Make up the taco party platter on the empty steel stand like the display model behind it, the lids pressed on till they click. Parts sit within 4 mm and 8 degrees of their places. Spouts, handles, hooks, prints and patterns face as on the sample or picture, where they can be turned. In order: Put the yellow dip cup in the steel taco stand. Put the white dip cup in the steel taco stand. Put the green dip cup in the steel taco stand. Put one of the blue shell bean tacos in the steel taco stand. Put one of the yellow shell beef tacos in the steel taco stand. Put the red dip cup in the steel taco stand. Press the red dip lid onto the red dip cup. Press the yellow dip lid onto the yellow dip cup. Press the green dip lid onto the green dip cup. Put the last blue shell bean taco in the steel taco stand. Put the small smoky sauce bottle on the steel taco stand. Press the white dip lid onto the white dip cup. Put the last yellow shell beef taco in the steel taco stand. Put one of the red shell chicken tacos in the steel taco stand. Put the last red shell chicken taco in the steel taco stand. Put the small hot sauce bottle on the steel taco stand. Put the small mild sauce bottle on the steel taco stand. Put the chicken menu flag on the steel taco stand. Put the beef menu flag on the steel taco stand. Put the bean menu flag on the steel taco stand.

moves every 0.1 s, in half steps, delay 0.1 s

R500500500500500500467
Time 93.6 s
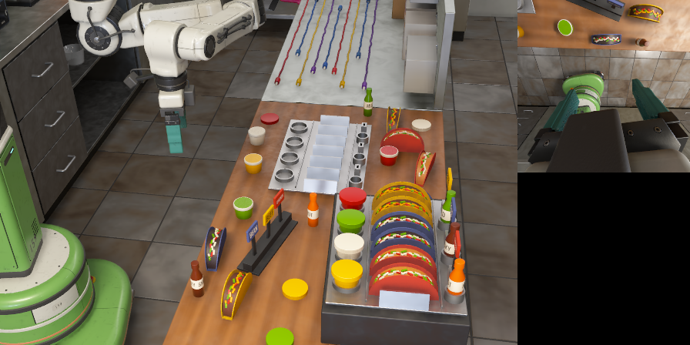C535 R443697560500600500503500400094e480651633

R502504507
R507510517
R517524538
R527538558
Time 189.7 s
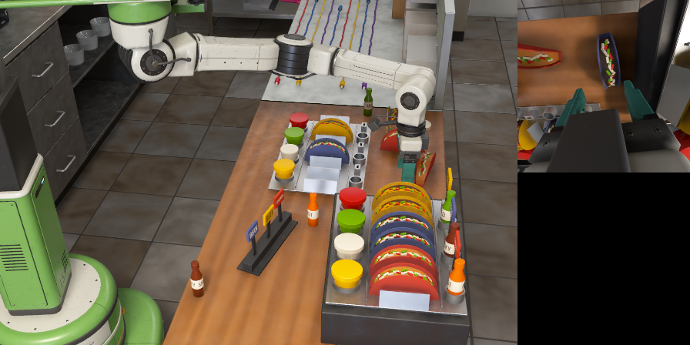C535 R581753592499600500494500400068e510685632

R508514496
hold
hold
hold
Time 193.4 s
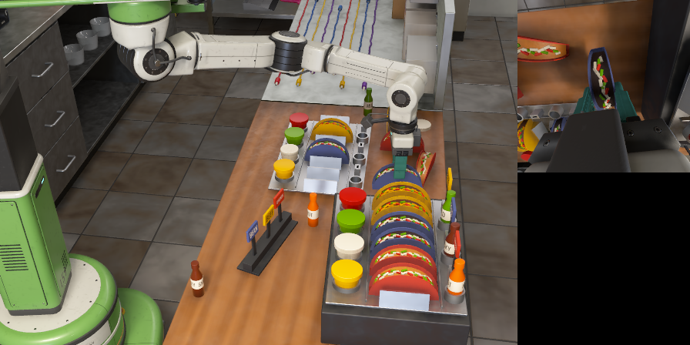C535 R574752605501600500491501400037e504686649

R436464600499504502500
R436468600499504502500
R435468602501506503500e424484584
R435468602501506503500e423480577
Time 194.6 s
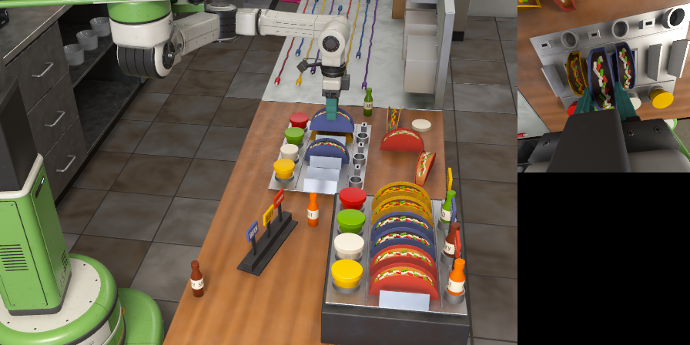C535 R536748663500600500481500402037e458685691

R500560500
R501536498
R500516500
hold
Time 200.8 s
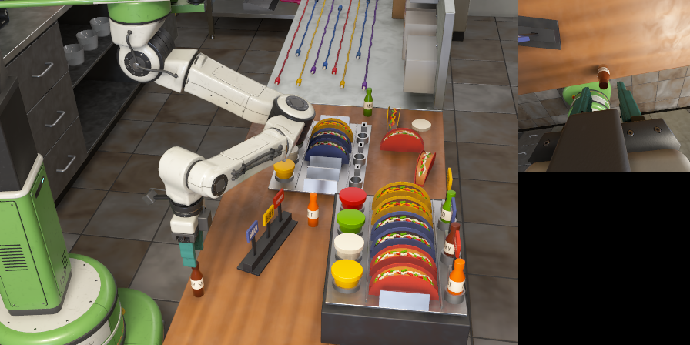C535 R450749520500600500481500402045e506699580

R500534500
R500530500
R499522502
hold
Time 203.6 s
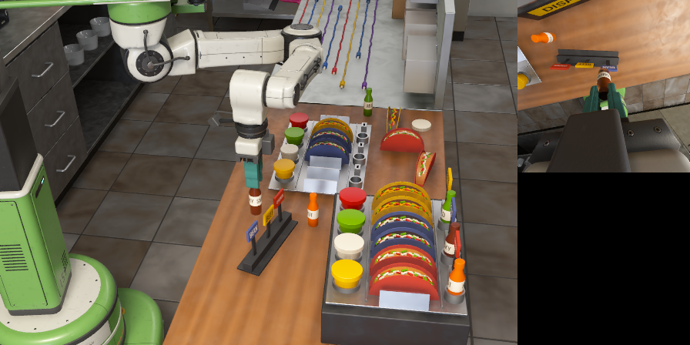C535 R487720551499600500475500403017e513673628

R588494594501504498500
R587498596501504498500e452470602
R585502597500506500500e449462592
R582500598500506500500e449478580
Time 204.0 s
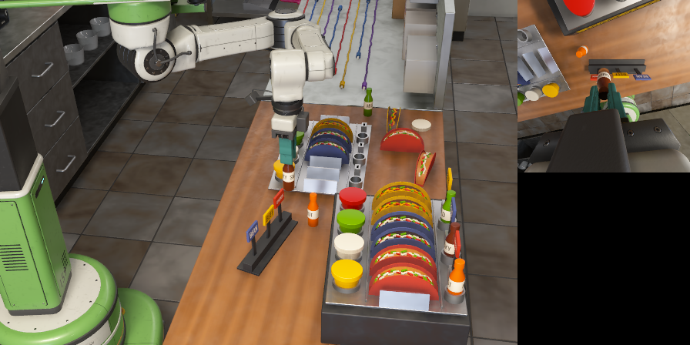C535 R506719571500600500471500404017e504671653

R580504600500504500500e449498569
R579506601501504498500e452520560
R577508603501506498500e455532550
R574514604502506501500e461540539
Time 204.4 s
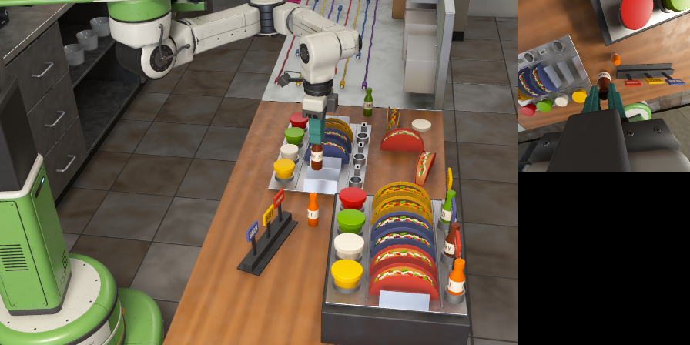C535 R526720595500600500467500405017e491672671

R572514605502506501500e466530531
R569520606e466518531
R566526608501504498500e473508524
R563534606501506498500e476510519
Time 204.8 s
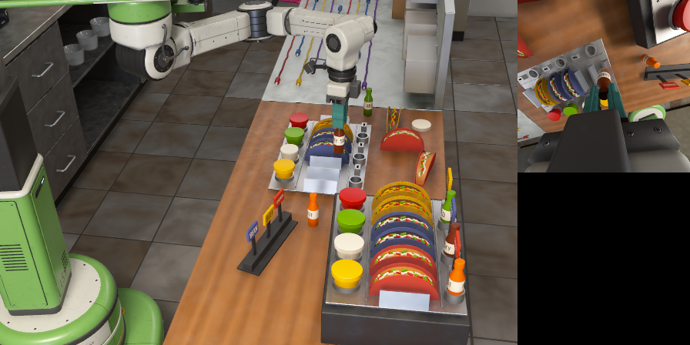C535 R539723616499600500464500407017e485676676

R558546601e483516511
R554558595501504498500e490522505
R540570573e494528500
R527576550e497530497
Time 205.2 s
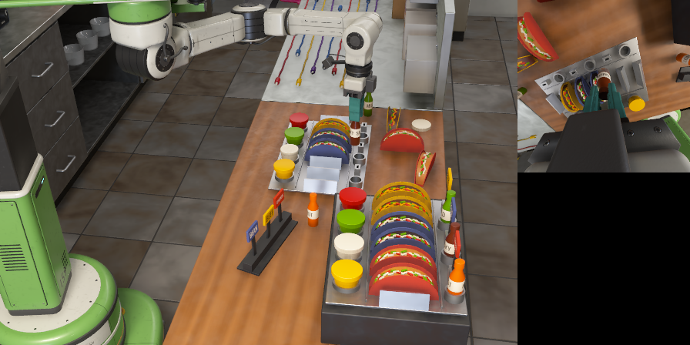C535 R553735640500600500461500408017e480681679

R515562524500502500500e500528494
R506540506
R501516498
hold
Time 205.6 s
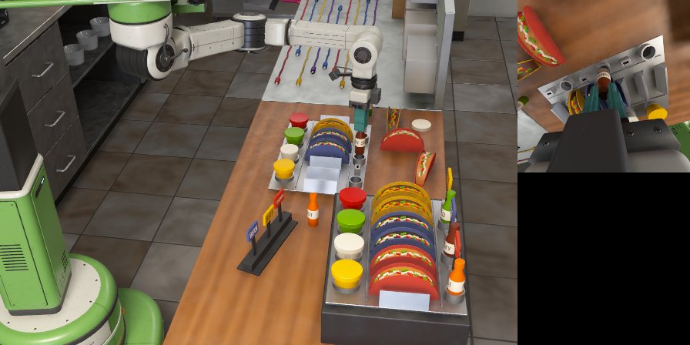C535 R556746645499600500460500408017e480685678

hold
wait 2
R501500498
hold
R499498497
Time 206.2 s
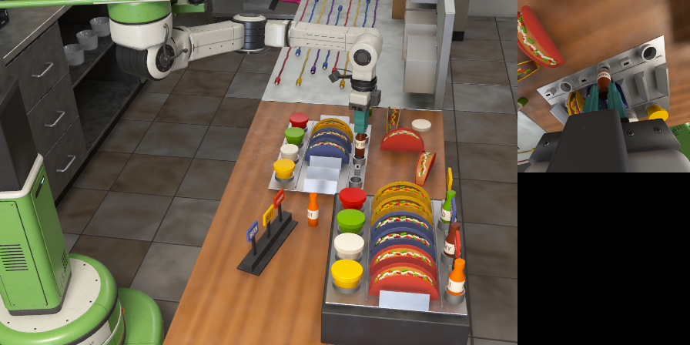C535 R556747645500600500460500408017e480686678

hold
hold
hold
R500502500
R500506500
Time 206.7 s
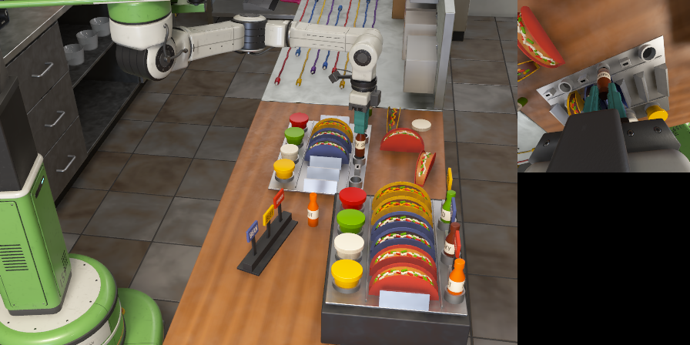C535 R556747645500600500460500408017e480686678

R500508500
R498510499
R498510499
R500510500
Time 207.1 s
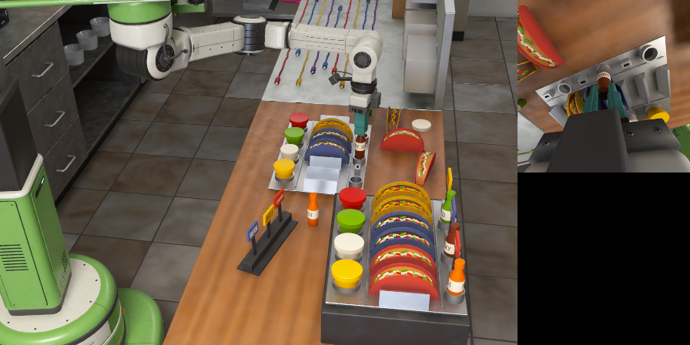C535 R556749645500600500460500408017e480687678

R500508500
R500508500
R500508500
R500510500
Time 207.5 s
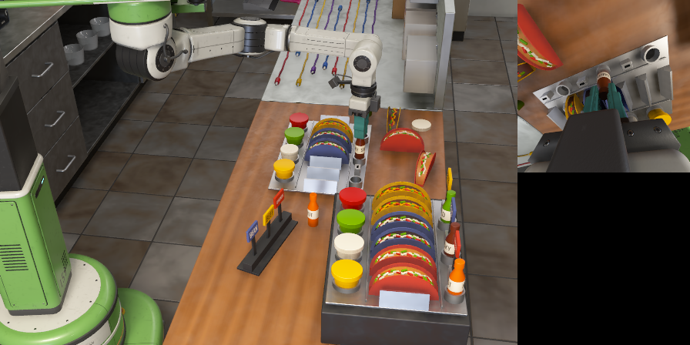C535 R556751645500600500460500408017e480689677

R500510500
R498510499
R498506499
R500502500
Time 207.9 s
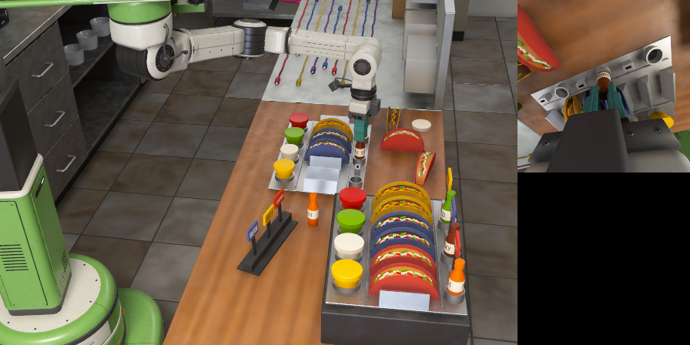C535 R556754645500600500460500408017e480690677

hold
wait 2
R500500500502500501510
hold
R498500499500500500500
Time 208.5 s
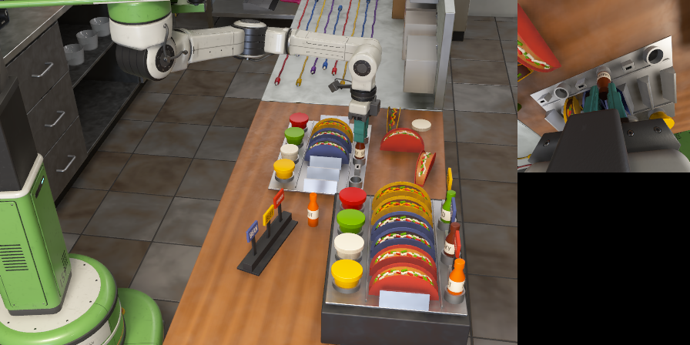C535 R556754645500600501460500408017e480690677

hold
hold
hold
hold
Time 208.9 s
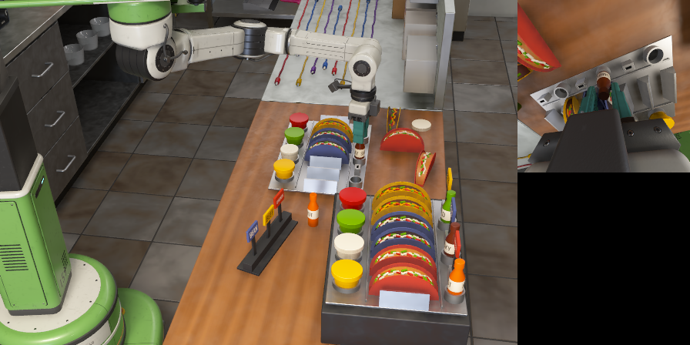C535 R556754645500600501460500408027e480690677

hold
R500488500
R500476500
R500458500
R500446500
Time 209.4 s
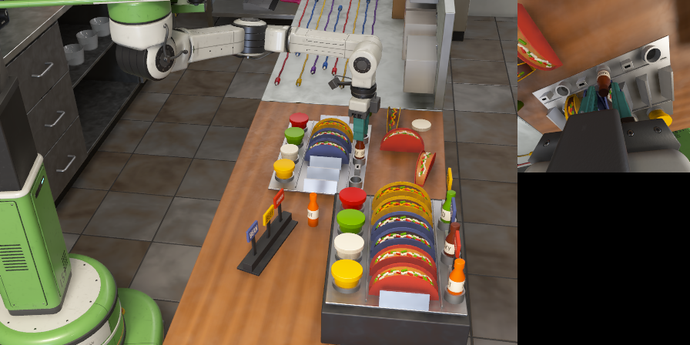C535 R556751645500600501460500408027e480689677

R500450500e504466506
R500466500e503478503
R500484500e499492502
hold
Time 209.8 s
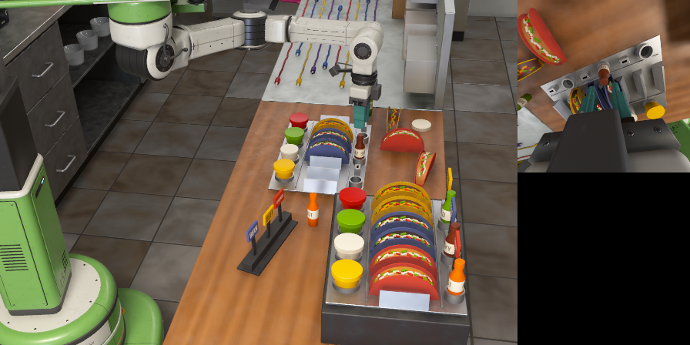C535 R556742645500600501460501408027e481683678

hold
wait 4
R499500502
hold
hold
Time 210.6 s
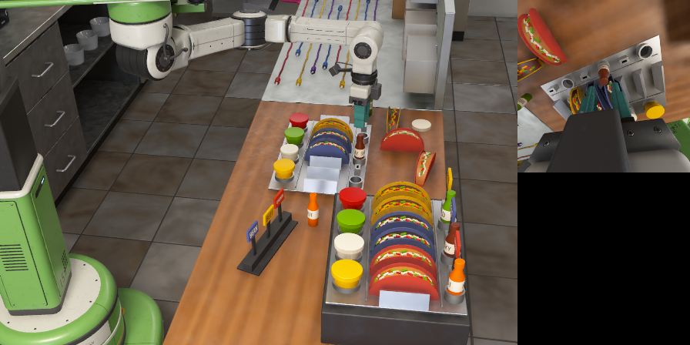C535 R556742645500600501460500408027e481683678

hold
B501502500
B503509500
B506519500
B509528500
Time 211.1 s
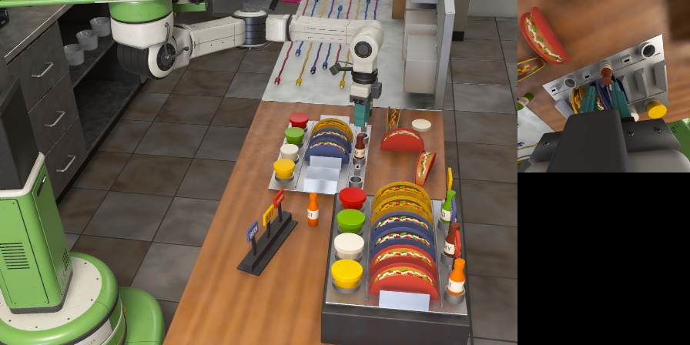C535 R557742648500600501460501408027e481683680

B511536500
B514543499
B516550499
B518556500
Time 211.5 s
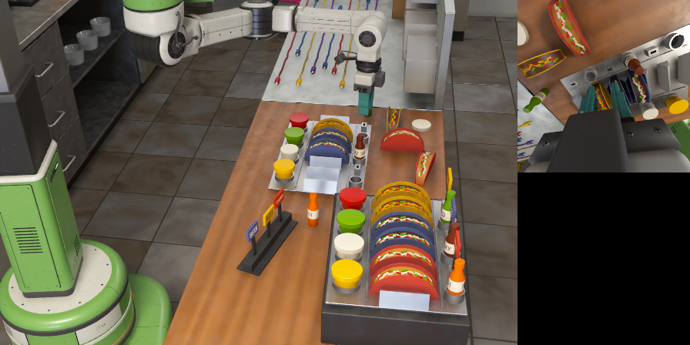C535 R562742665500600501460501408027e486683696

B519559500
B520561500
B520562500
B520562499
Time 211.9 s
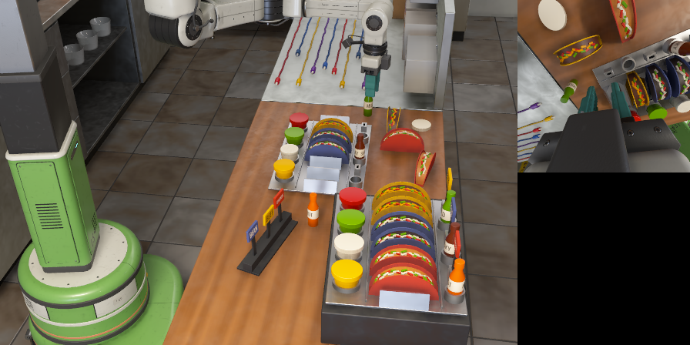C535 R571742696500600501460500408027e496683729

B519559499
B518555500
B516550500
B514544500
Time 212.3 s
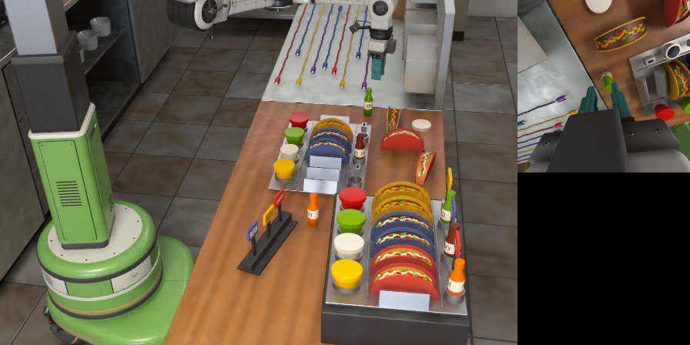C535 R577742718500600501460500408027e502683749

B512536500
B509527500
B506518500
B502509500
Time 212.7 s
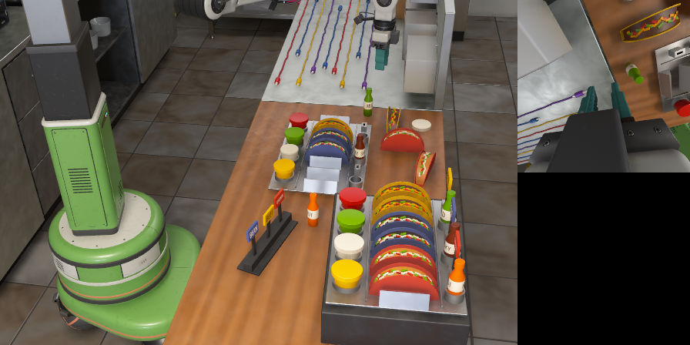C535 R582742734500600500460500408027e507683767

hold
hold
hold
hold
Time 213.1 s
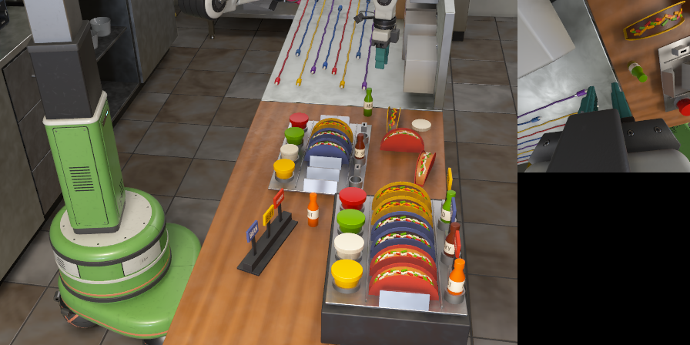C535 R582742734500600501460500408027e507683768

hold
R498500489500496500540
R498502474500492500540
R501506449500484500540
R503508429499476497540
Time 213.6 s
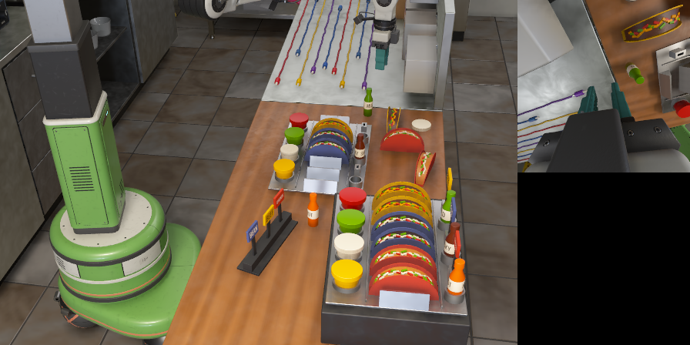C535 R582742730500600501464500407032e509684766

R518512407497466490500e530514468
R537514394497458484500
R561520396498454480500
R581530412499452478500
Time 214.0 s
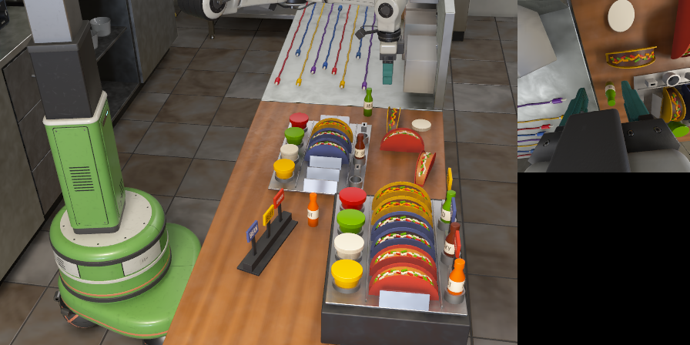C535 R586744713506600500486501401064e514687760

R589546433500458483500
R586564454499464491500
R567576472499474496500e536522426
R541578487501486498500
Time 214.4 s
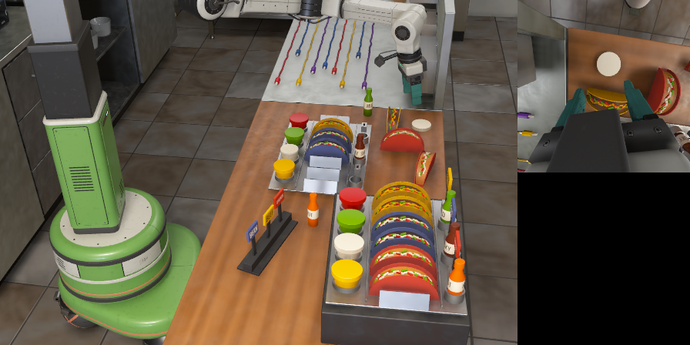C535 R604754698516599503517500401068e526692742

R520560496501494498500
R508540501
R503518503
hold
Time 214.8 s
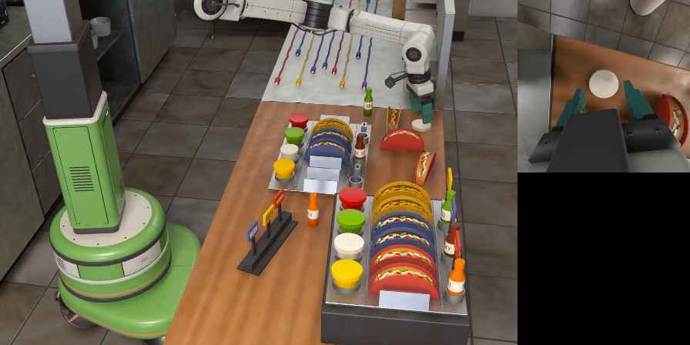C535 R610767695517599504524500403068e529697734

hold
hold
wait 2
R498504499
R498512499
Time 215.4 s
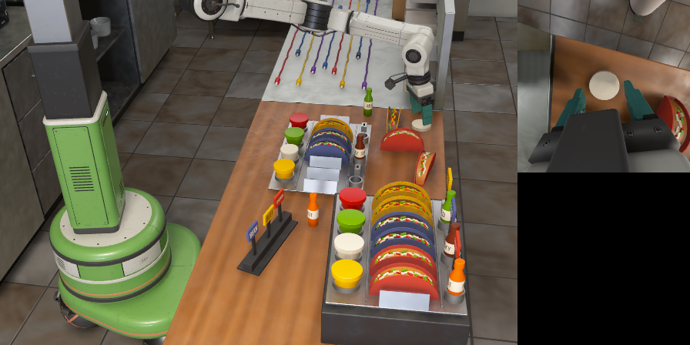C535 R610768696517598504524500403068e529697734

R500524500
R500530500
R500524500
R500516500
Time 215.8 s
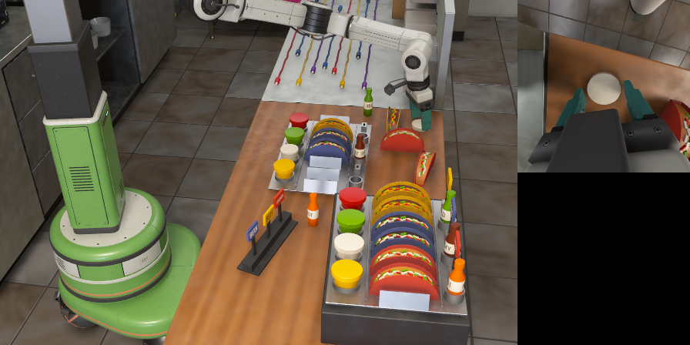C535 R610774696517598504524500403068e528699732

R500508500
hold
hold
R500498500500500500486
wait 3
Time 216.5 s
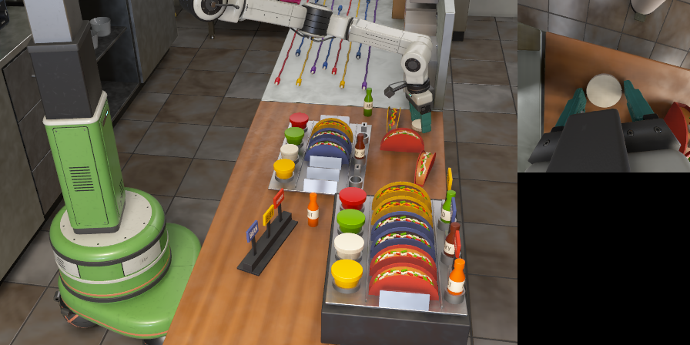C535 R610775696517598504524500403067e528700732

hold
hold
hold
R498500499500500500495
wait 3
R500486500
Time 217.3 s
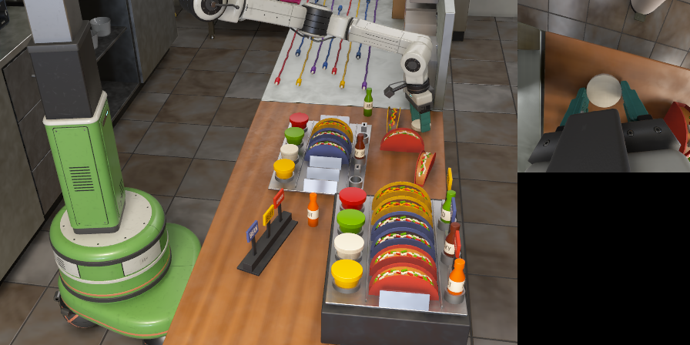C535 R609775696517598504524500403058e528700732

R500468500
R500440500e505468517
R500416500e505456521
R500394500e507448522
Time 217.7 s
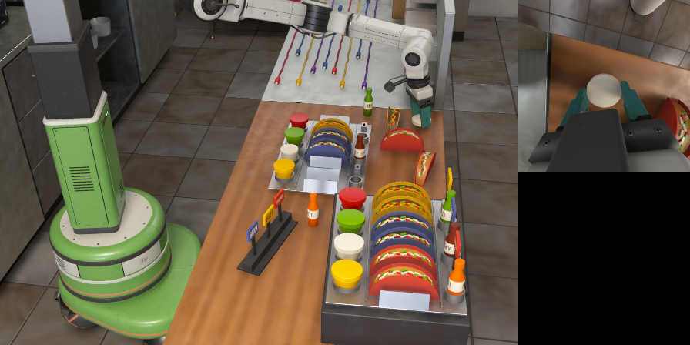C535 R609768695517598504524500403058e529697734

R500388500e505446521
R499392502e507446515
R500404500e507450509
R501430498
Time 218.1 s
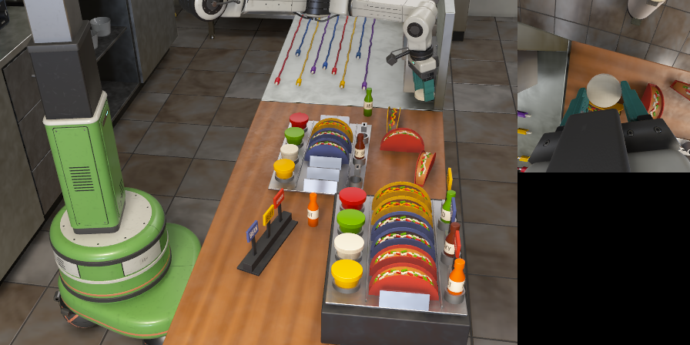C535 R609743696517598504524500403058e530683739

R500458500
R500482500
hold
R500498500
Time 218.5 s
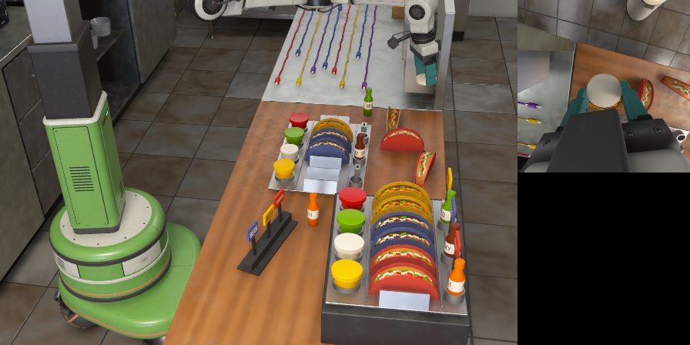C535 R610735696517599504524500403058e531680739

hold
hold
B494506500
B486514500
B480520500
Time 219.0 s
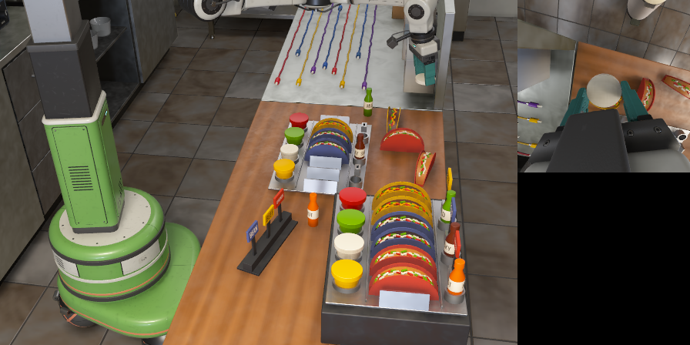C535 R608735697517599504524500403058e530680740

B478522500
B482517500
B491509500
R501502496
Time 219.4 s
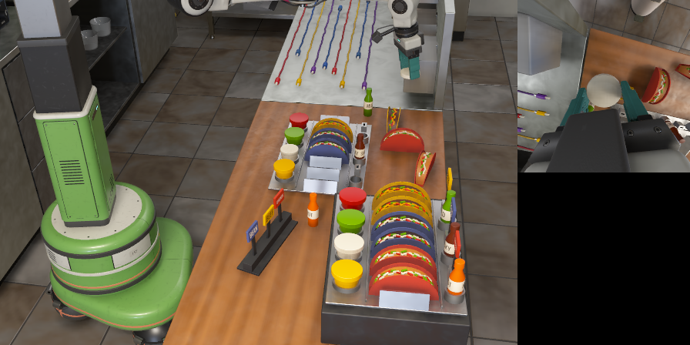C535 R599735706517598504524500403058e520680749

hold
hold
hold
hold
hold
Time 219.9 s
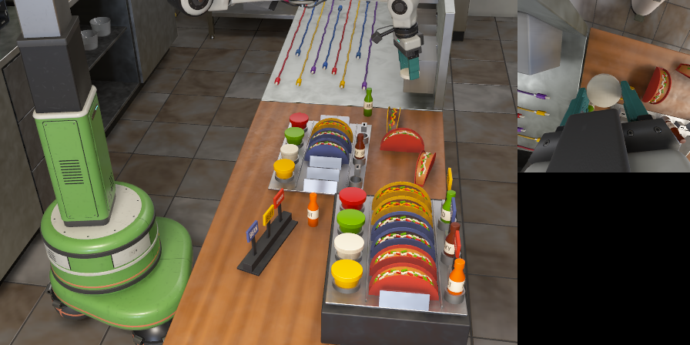C535 R599735706517598504524500403058e520681749

R487500494500502500500
R472504484500504500500
R447508469500508500500
R426510457500512500500
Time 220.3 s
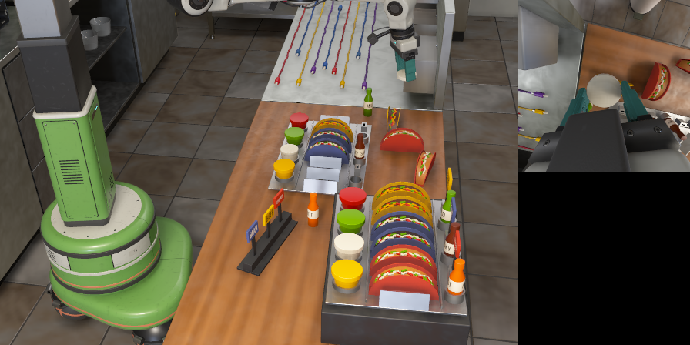C535 R593736702517598504520500402058e519682751

R405514444500516500500e480520527
R391516437499518502500e481518523
R386518433499518502500e484524516
R386518433499518502500e489524507
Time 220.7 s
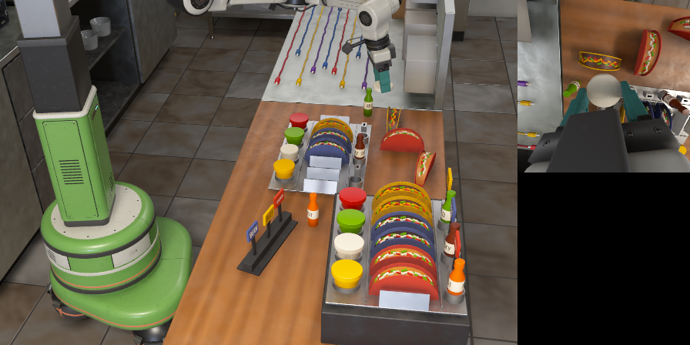C535 R571739689518598501508500400058e514687756

R384518432501518503500e496520499
R383518434499518502500e499522489
R384518432499520502500e505524480
R386518433499518502500e510524470
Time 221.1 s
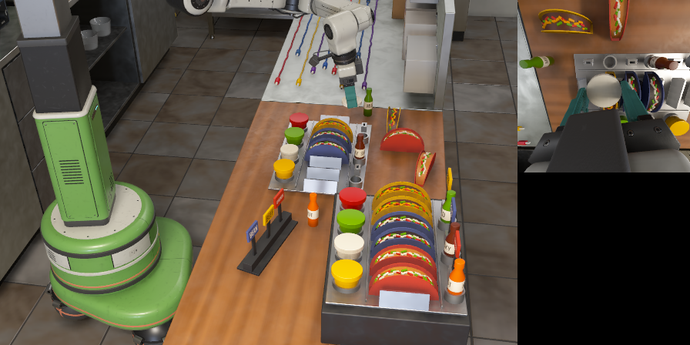C535 R547743675518598499494500400058e514692755

R386522433500518500500e514526460
R388526434500518500500e516530448
R389532434499518502500e517532440
R393538437499518502500
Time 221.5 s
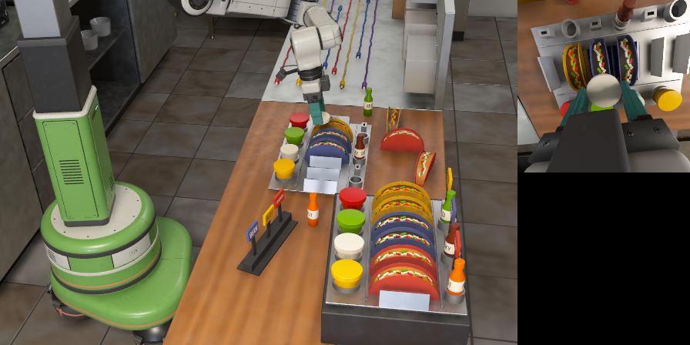C535 R523749660517598497481500402058e517698745

R406544446500516500500
R426550457500512500500
R456546474
R481534489500504500500
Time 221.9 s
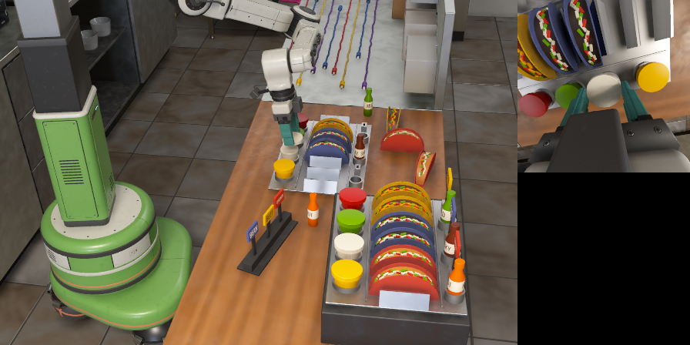C535 R507759651517598495473500404058e518706734

R495518496
R498506499
hold
hold
hold
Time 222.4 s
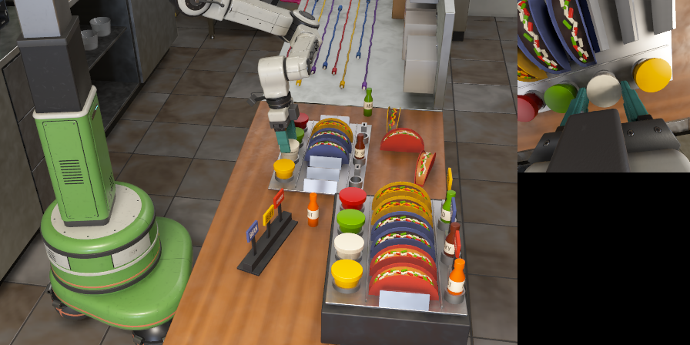C535 R506761651517598495472500404058e517708734

R502502501
R502508501499500502500
R500510500e499498502
R500508500
R500508500
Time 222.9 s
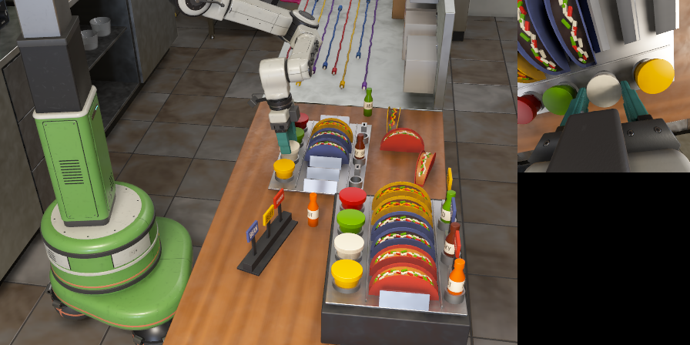C535 R506763651516599495472500404058e517708734

R500510500
R500508500
R500506500
R500510500
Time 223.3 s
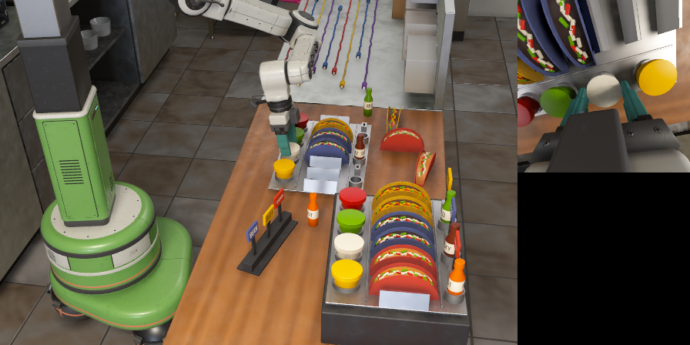C535 R506764651516599495472500404058e517708734

R500512500
hold
R500510500
R500504500
R500500500
R500498500
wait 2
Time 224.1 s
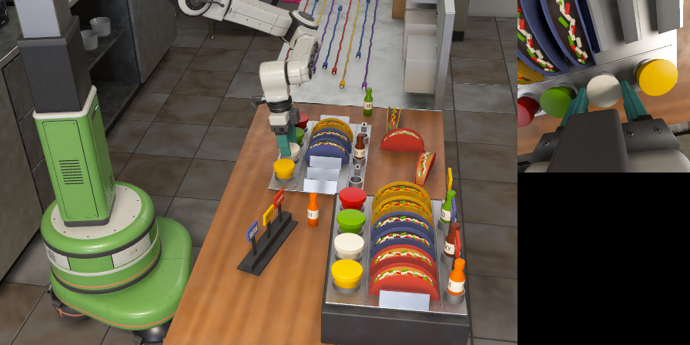C535 R506765651516599495472500404058e517708734

R498498499500500500510
hold
R500498500
hold
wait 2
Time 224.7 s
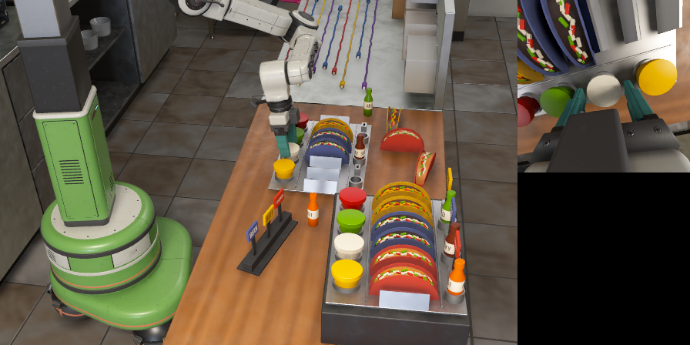C535 R506764651516599495472500404068e517708734

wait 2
R500486500
R502470501500498500500
R514458509500490500500
R532452517500482500500
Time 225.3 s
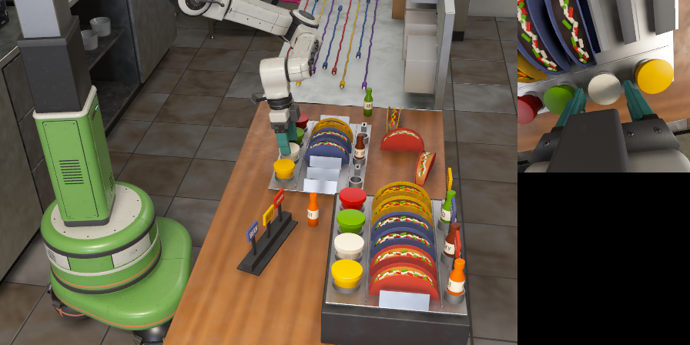C535 R507760651516599495473500404068e518706735

R558452533501468503500e503472528
R581458547501454504500e496474541
R599468557500444506500e498458550
R608476561501438511500e498454548
